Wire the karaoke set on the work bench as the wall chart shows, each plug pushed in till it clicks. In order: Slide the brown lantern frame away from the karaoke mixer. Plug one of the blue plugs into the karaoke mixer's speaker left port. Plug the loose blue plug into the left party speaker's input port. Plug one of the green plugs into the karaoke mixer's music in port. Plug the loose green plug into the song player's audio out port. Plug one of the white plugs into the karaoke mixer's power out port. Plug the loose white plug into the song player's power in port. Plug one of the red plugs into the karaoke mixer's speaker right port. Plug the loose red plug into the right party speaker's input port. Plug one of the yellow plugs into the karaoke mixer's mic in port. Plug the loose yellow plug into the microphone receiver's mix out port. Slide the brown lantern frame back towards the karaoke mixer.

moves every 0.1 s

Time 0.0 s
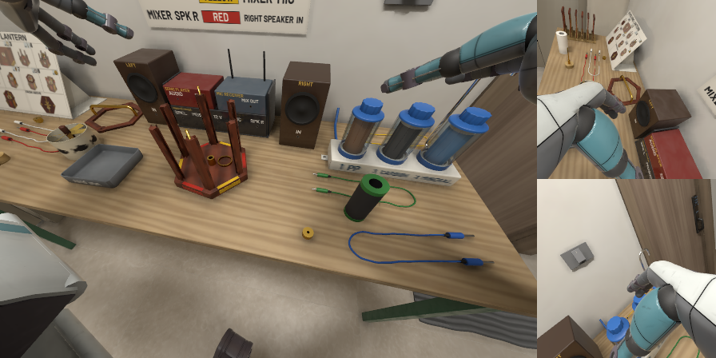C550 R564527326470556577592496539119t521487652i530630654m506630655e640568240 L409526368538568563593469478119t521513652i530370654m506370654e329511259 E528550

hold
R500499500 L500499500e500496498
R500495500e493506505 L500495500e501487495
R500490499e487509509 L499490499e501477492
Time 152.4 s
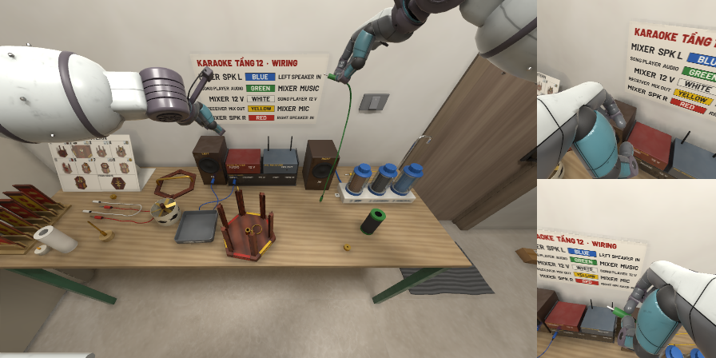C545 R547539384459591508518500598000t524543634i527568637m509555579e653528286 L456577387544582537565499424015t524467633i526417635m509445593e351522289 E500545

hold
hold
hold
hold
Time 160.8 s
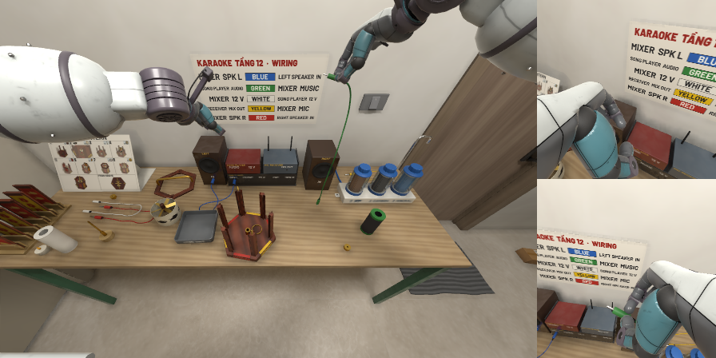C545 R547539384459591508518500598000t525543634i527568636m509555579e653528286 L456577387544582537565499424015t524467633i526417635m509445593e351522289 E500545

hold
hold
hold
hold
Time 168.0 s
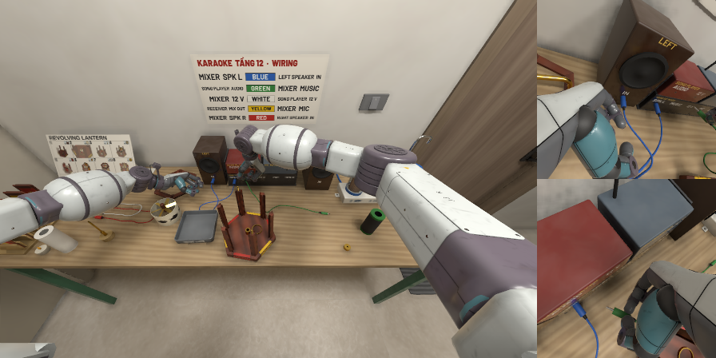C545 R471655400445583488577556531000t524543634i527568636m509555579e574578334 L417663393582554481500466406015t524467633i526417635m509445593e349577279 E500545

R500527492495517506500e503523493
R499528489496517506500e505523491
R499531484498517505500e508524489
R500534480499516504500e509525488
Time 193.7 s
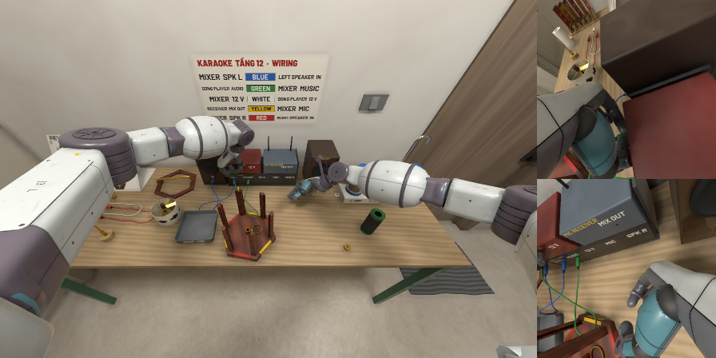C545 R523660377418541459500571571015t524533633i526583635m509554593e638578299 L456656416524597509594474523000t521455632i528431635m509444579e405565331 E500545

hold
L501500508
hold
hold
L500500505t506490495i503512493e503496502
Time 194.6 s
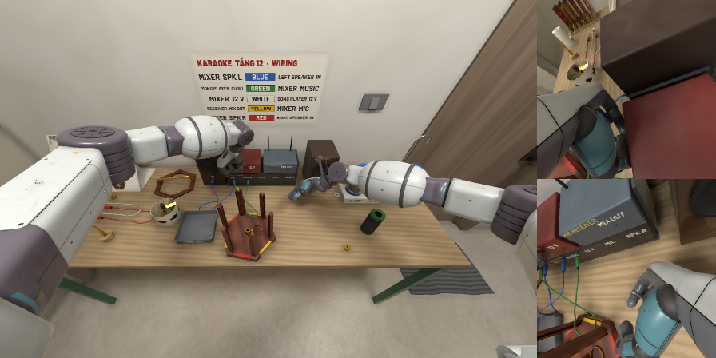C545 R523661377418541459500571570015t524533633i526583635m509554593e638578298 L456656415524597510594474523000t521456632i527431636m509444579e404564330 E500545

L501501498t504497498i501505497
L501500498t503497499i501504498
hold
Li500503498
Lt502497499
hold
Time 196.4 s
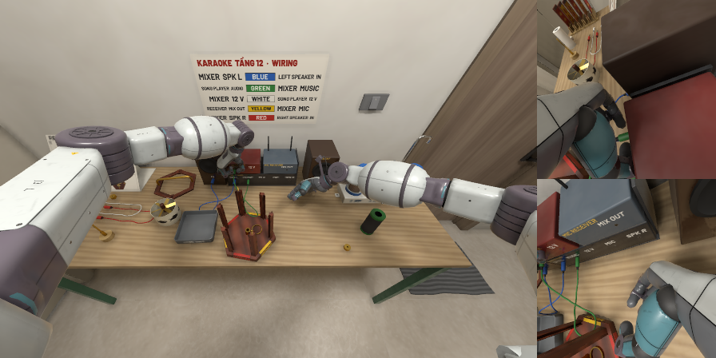C545 R523661377418541459500571570015t524533633i526583635m509554593e638578298 L456656414524597510594474523016t523467633i526417635m509445589e404564330 E500545

Lm500501505
hold
L499495498
L497486494
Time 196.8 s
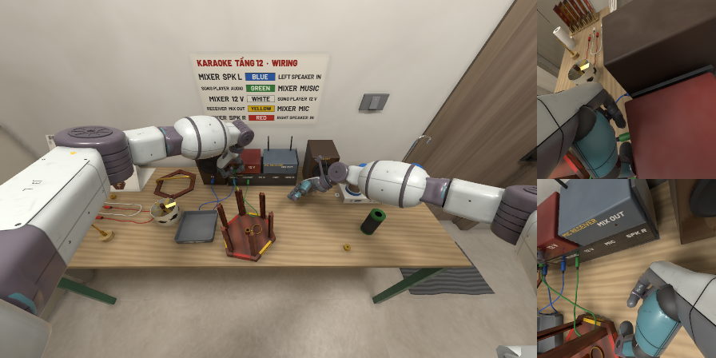C545 R523661377418541459500571570015t524533633i526583635m509554593e638578298 L456655414524597510594474523015t524467633i526417635m509445593e403564330 E500545

L495480485
L495481472
L497487461e470490487
L498491457e471491486
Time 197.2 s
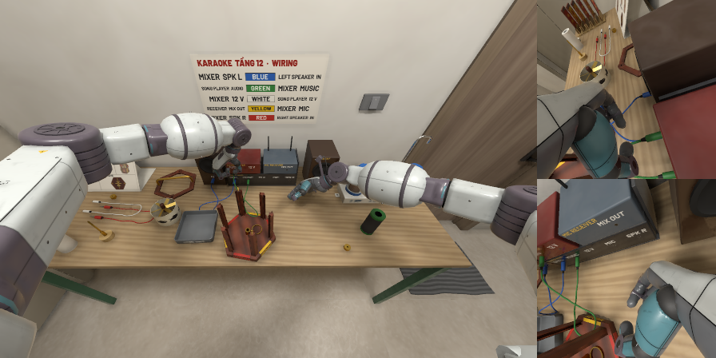C545 R523661377418541459500571570015t524533633i526583635m509554593e638578298 L455648402524596511594474523015t524467633i526417635m509445593e394560326 E500545

L499493461e475493487
L499495468
L500498479
L500499490
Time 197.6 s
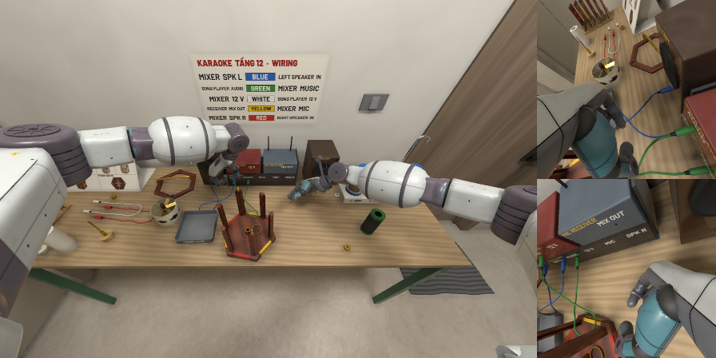C545 R523661377418541459500571570015t524533633i526583635m509554593e638579298 L455647391524596511594474523015t524467633i526417635m509445593e385558322 E500545

hold
hold
hold
R500489500 L500488500
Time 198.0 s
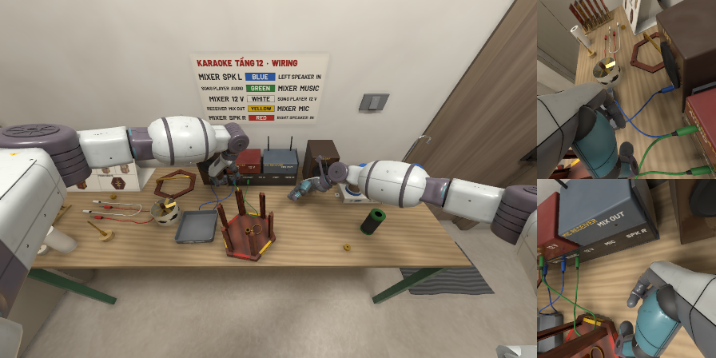C545 R523661377418541459500571570015t524533633i526583635m509554593e638578298 L454647390524597510594474523015t524467633i526417635m509445593e385558322 E500545

R500476500501501500500 L500475500500501500500
R502460501502502498500 L500459500502503500500e492478497
R504453500503503496500 L501454498504507500500e490474495
R507448501506505494500 L501454498507511500500e486474493
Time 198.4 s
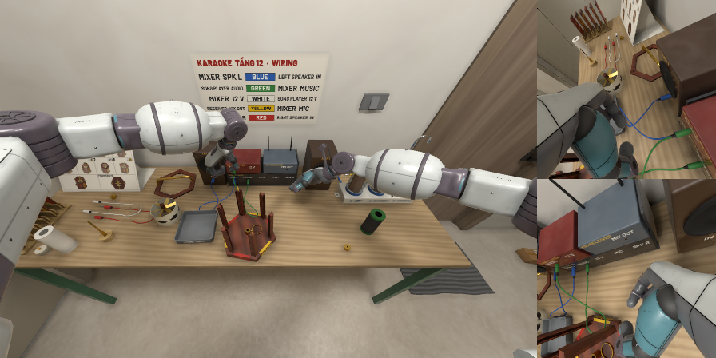C545 R524644378418545463505568573015t524533633i526583635m509554593e642571297 L455630391525596512595474516015t524467633i526417635m509445593e382551320 E500545

R510448502509507492500 L501460498509514501500
R511452503511508490500 L501468496510515501500
R511452505512509489500e513464490 L501468497510516501500
R511453505512509489500 L500469498510516501500
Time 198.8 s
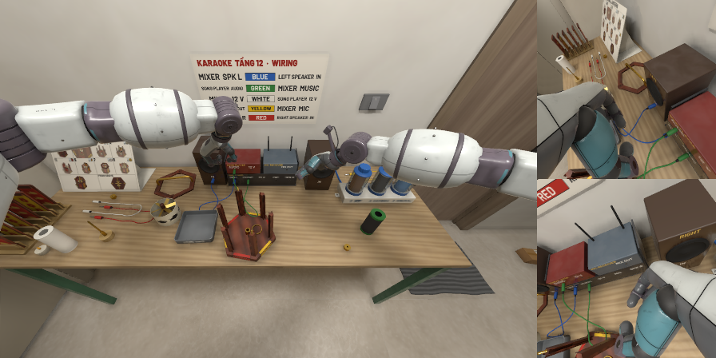C545 R529625380422560481523554581015t524533633i526583635m509554593e649556292 L455616390526594520596475492015t524467633i526417635m509445593e375543316 E500545

R511454504511509489500 L500471498510516501500
R511456504511509489500 L501471497510516500500
R511455504512509488500 L501470497511516500500e480486483
R511455504512509488500e503479497 L500469497511516500500
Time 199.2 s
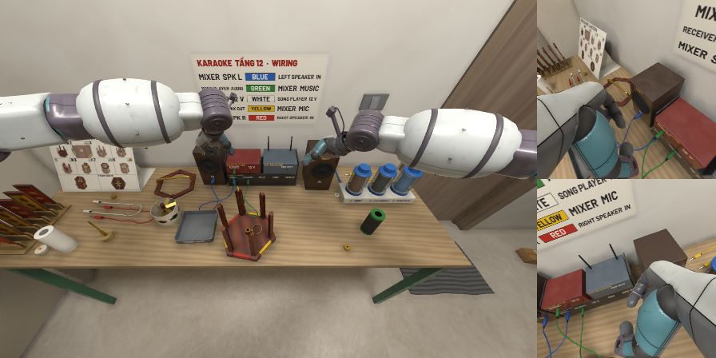C545 R534607382431573502540536584015t524533633i526583635m509554593e652547289 L456604389531591527592479467015t524467633i526417635m509445593e368538310 E500545

R510455504511510489500e501480499 L500470497511516501500
R511454505511510489500e499481501 L500469498510516501500
R511456504511510488500e498483503 L500471498510516501500
R510458504511509488500e496484505 L500471498510516500500
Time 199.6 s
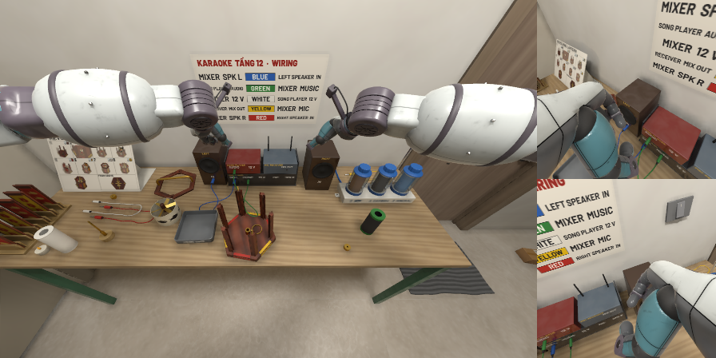C545 R539589385444580523556515582015t524533633i526583635m509554593e652540288 L456592388535588532582487444015t524467633i526417635m509445593e361533302 E500545

R509461505511508489500e495484506 L500470498511516500500
R507469504508507492500 L500470498511515500500
R504480502505505494500 L500475497509514500500
R502489502503503496500 L500479498507512500500
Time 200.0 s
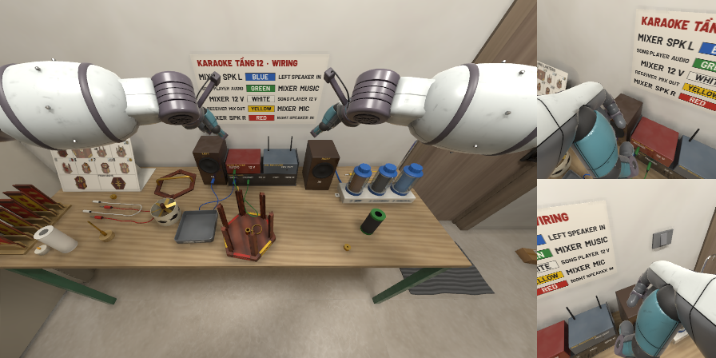C545 R542578387455582536564501577015t524533633i526583635m509554593e651535290 L457581387542584536569497428015t524467633i526417635m509445593e353532294 E500545

L500484500506509500500
L500492500
hold
hold
hold
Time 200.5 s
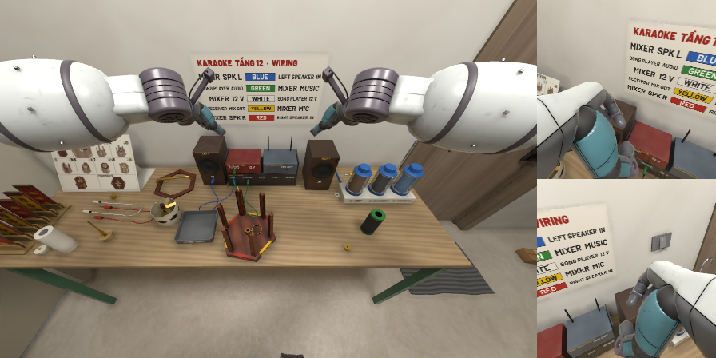C545 R542577387456582537564499577015t524533633i526583635m509554593e650534291 L457577386544582537565500424015t524467633i526417635m509445593e350532290 E500545

hold
B500501501
B502503503
R500500500 B504507506
B506511510
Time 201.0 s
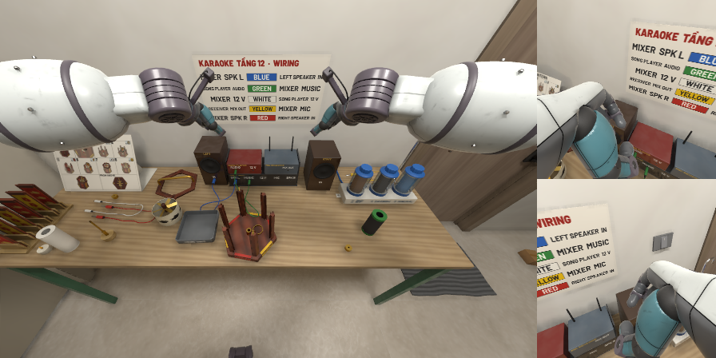C545 R542577387456582537564499577015t524533633i526583635m509554593e650534291 L456577387543582537565500424015t524467633i526417635m509445593e350532290 E500545

B507516513
B509520516
B511523519
B513526522
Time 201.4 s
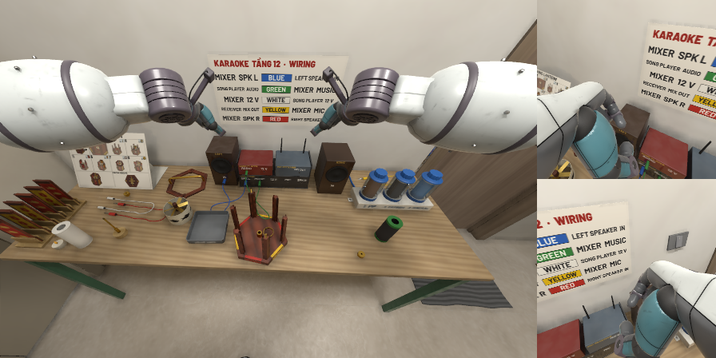C545 R542577387456582537564500577015t524533633i526583635m509554593e650534291 L456577386544582537565500424015t524467633i526417635m509445593e350532290 E500545

B514529525
B515532527
B516535530
B517537532
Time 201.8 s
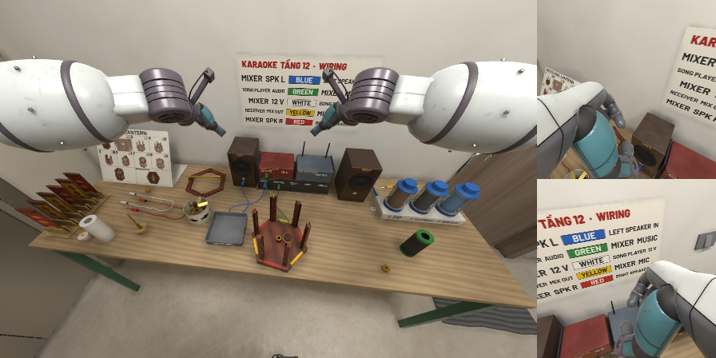C545 R542578387456582537564500577015t524533633i526583635m509554593e650534290 L456578386543582537565500424015t524467633i526417635m509445593e350532290 E500545

B518539533
B518540534
B519541535
B519542536
